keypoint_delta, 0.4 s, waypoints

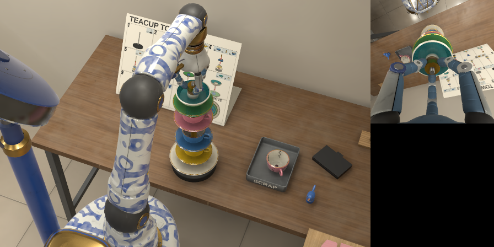R 0 1301 1190, 0 100 -1, -31 1 95, 26, tips 0 -21 146, 19 9 146, -18 10 146. Camera 1686, -1 78 63, 100 2 0

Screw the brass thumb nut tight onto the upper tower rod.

R499499500469501520532500484t500510496i486494494m511494495
